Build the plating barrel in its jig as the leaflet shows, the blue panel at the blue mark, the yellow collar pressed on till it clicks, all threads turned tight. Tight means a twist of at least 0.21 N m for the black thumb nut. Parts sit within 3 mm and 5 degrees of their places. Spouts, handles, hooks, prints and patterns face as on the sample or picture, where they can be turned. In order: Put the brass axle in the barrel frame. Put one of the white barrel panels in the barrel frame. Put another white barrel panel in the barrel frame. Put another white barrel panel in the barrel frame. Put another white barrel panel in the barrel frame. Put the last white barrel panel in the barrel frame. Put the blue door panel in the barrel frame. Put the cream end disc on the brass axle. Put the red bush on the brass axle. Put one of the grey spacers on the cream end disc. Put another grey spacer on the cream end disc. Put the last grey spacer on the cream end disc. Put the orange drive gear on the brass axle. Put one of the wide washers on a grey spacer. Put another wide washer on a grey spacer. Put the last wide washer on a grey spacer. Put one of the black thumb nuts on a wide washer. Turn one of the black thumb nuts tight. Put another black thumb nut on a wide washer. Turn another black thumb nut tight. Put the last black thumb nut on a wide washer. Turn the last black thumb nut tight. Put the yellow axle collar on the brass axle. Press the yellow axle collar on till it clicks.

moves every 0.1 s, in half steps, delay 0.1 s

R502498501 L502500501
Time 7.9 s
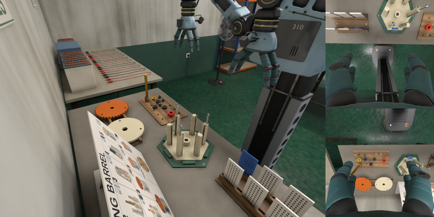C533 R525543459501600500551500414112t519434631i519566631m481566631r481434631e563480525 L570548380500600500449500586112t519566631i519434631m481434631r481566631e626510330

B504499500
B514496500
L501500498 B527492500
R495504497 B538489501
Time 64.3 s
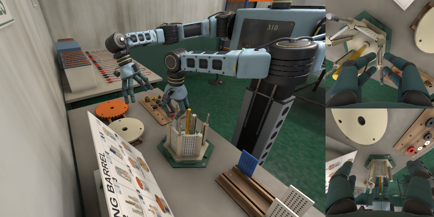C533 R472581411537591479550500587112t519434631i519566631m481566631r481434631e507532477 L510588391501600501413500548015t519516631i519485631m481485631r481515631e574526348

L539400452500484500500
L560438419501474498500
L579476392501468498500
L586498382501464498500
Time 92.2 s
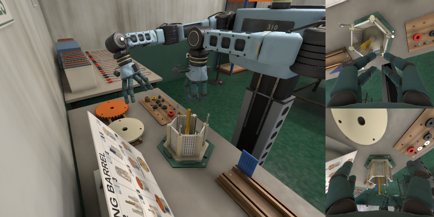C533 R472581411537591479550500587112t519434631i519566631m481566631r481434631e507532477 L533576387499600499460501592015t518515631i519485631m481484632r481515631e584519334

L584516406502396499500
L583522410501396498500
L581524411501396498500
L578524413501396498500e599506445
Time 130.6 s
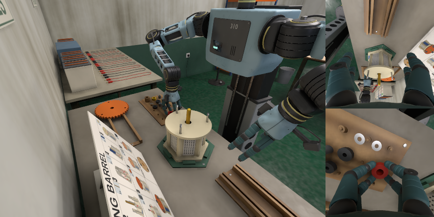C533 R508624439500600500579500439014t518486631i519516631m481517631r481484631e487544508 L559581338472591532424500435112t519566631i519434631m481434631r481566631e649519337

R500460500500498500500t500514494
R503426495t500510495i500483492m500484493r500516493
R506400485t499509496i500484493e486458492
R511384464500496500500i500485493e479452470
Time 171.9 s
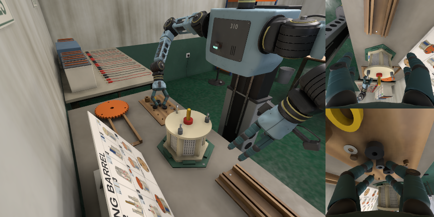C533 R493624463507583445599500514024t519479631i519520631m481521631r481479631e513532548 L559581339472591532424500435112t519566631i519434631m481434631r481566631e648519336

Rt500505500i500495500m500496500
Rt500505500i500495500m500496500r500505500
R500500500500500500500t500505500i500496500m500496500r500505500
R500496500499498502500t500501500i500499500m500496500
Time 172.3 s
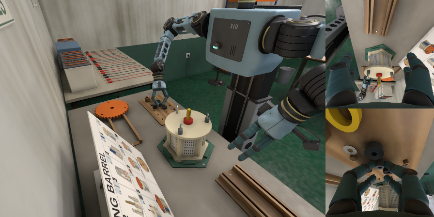C533 R493624463508583445599499513014t519485632i519515632m481516631r481485631e513532548 L559581339472591532424500435112t519566631i519434631m481434631r481566631e648519336

R499482502t500503499i500495498m500498499r500502499
R502464499t500506497i500489495m500493497r500507497
R506438485500492500500t500511495i500483492m500488494r500512494
R513418464500484500500i500483492m500487494r500513494
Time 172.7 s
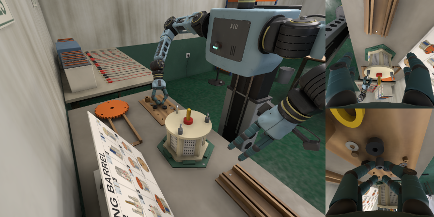C533 R493620462508583445599500514012t519486631i519514631m481509628r481492629e515529549 L559581339472591532424500435112t519566631i519434631m481434631r481566631e648519336

R522410440500474500500t500511496i500483493m500491496r500509496
R527412420500468500500
R531418405500464500500
R535424397500460500500e436536444
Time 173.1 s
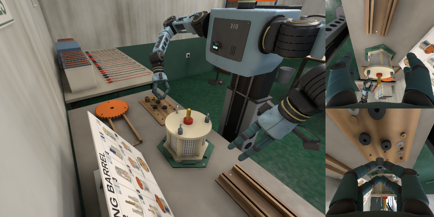C533 R498604448518583448594500533011t519487631i519514631m481507627r481494627e511531547 L559581339472591532424500435112t519566631i519434631m481434631r481566631e648519336

R536428394500458500500e425538429
R536430394498456499500
R536430392498456499500
R536428392498456499500
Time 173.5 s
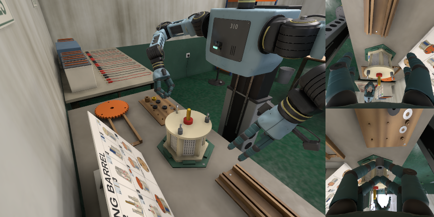C533 R503594433529583453585500552011t519487631i519514631m481507627r481494627e498537533 L559581339472591532424500435112t519566631i519434631m481434631r481566631e648519336

R538428392500456500500
R538428394500456500500
R538430392500456500500
R538436392498458499500
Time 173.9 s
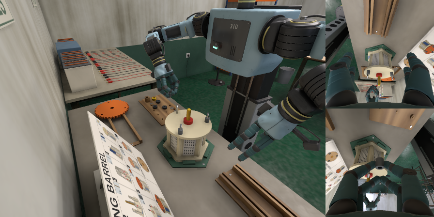C533 R509582415541583462569499572011t519487631i519514631m481507627r481494627e487540512 L559581338472591532424500435112t519566631i519434631m481434631r481566631e649519337

R537454396498460501500
R535476406498464501500
R525504434498474501500
R513524466498486499500
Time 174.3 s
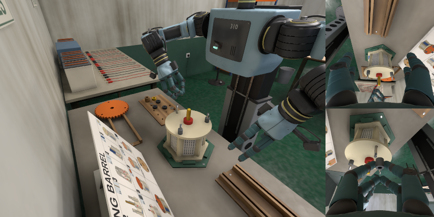C533 R514576398548583472552500586011t519487631i519514631m481507627r481494627e483540490 L559581338472591532424500435112t519566631i519434631m481434631r481566631e649519337

R504526491
hold
hold
hold
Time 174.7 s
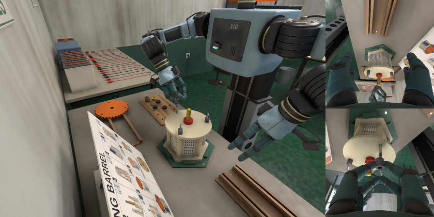C533 R515580397549583472550500587011t519487631i519514631m481507627r481494627e484541488 L559581339472591532424500435112t519566631i519434631m481434631r481566631e649519337

hold
hold
hold
hold
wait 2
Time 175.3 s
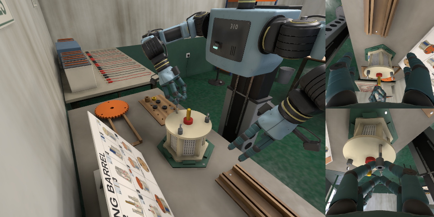C533 R515580397549583472550500587011t519487631i519514631m481507627r481494627e484541488 L559581338472591532424500435112t519566631i519434631m481434631r481566631e649519337

R501498504
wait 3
R503504503502500501500
R503510503
R504514501
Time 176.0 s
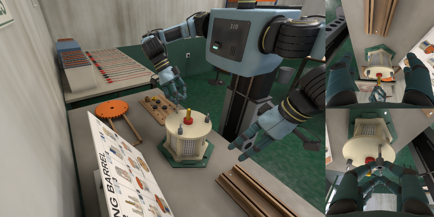C533 R515580397549583472550499587011t519487631i519514631m481507627r481494627e484541488 L559581338472591532424500435112t519566631i519434631m481434631r481566631e649519337

R503516503
R501516502
R501514502
R501510502
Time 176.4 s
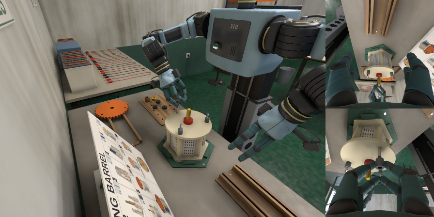C533 R515583397549583473550499587011t519487631i519514631m481507627r481494627e484543488 L559581338472591532424500435112t519566631i519434631m481434631r481566631e649519337

hold
hold
hold
R501510502
R501522502
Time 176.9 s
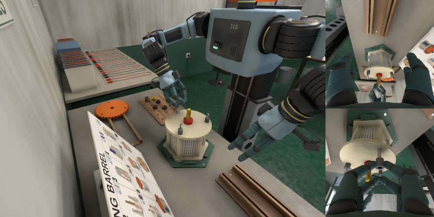C533 R515584397548583473550499587011t519487631i519514631m481507627r481494627e484543488 L559581338472591532424500435112t519566631i519434631m481434631r481566631e649519337

R501534502
R499538502
R499534504
R499526504
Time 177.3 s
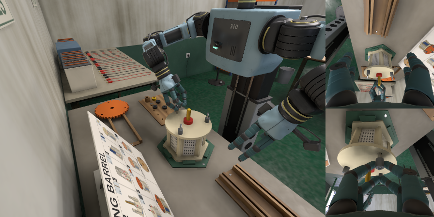C533 R515590397549583473550499587011t519487631i519514631m481507627r481494627e485545488 L559581338472591532424500435112t519566631i519434631m481434631r481566631e649519337

R501516504
hold
hold
R501500502
